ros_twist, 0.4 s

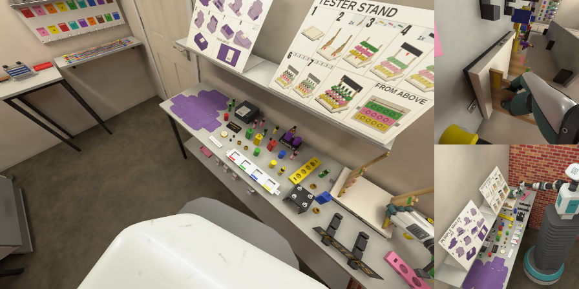R 486 -587 61, 83 -26 -50, 30 96 0, 0, tips 14 39 124, 23 54 125, 5 54 125, -10 43 56, -22 42 51. Base. Head 26 55. Camera 53 27 712, 51 25 -82, 44 -90 0

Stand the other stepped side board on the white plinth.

twist: {linear: {x: -0.001, y: 0.000, z: 0.010}, angular: {x: 0.00, y: -0.03, z: 0.00}}
gripper: {position: 0.000}
thumb: {thumb_x: -0.007, thumb_y: 0.004, thumb_z: 0.000}
index: {index_x: 0.000, index_y: 0.000, index_z: 0.000}
middle: {middle_x: 0.000, middle_y: 0.000, middle_z: 0.000}
ring: {ring_x: 0.000, ring_y: 0.000, ring_z: 0.000}
little: {little_x: 0.000, little_y: 0.000, little_z: 0.000}
cmd_vel: {linear: {x: 0.000, y: 0.000}, angular: {z: 0.000}}
head: {pan: 0.00, tilt: 0.00}
